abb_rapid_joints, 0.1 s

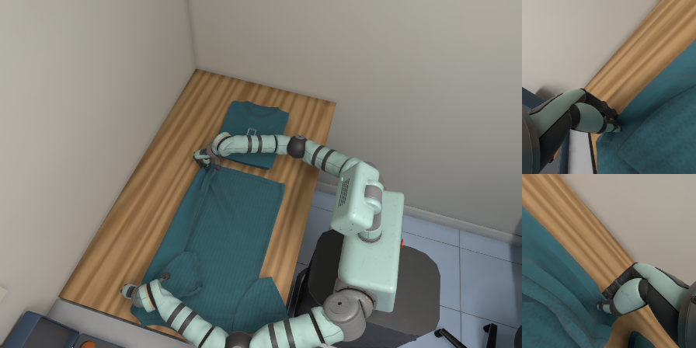R joints 77 44 -39 65 68 -78 53, 749 -239 822, 3 0 -100, 100 0 3, 3, tips 11 26 105, 14 41 105, 4 42 106. L joints 78 51 -42 57 76 -70 39, 758 321 821, 4 0 -100, -100 -1 -4, 0, tips 13 -31 106, 22 -44 106, 4 -45 107. Torso joints 130. Base. Camera 326 529 2061, 12 -54 -83, -96 -29 5
T_ROB_R: MoveAbsJ [77.0,44.1,-38.9,65.0,67.9,-78.5,52.8], vmax, fine, tool0;
T_ROB_R: g_MoveTo 3.1;
T_ROB_R: Set_thumb [11.4,25.9,105.3];
T_ROB_R: Set_index [14.4,41.1,104.9];
T_ROB_R: Set_middle [3.7,42.1,105.7];
T_ROB_L: MoveAbsJ [77.6,51.0,-41.7,57.3,75.7,-69.6,39.3], vmax, fine, tool0;
T_ROB_L: g_MoveTo 0.3;
T_ROB_L: Set_thumb [13.5,-31.5,106.4];
T_ROB_L: Set_index [22.4,-43.6,105.9];
T_ROB_L: Set_middle [4.3,-45.2,106.8];
Set_torso [129.6];
Set_base [0.0,0.0,0.0];

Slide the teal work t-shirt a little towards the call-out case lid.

T_ROB_R: MoveAbsJ [78.0,43.1,-39.0,62.0,66.8,-76.3,50.7], vmax, fine, tool0;
T_ROB_R: g_MoveTo 0.0;
T_ROB_R: Set_thumb [14.3,49.0,97.3];
T_ROB_R: Set_index [16.6,29.5,100.3];
T_ROB_R: Set_middle [3.8,35.4,102.7];
T_ROB_L: MoveAbsJ [78.7,49.4,-41.7,53.9,74.8,-67.6,37.0], vmax, fine, tool0;
T_ROB_L: g_MoveTo 0.4;
T_ROB_L: Set_thumb [14.5,-56.2,97.4];
T_ROB_L: Set_index [16.9,-31.0,100.9];
T_ROB_L: Set_middle [4.2,-35.8,101.7];
Set_base [-0.1,0.0,0.0];
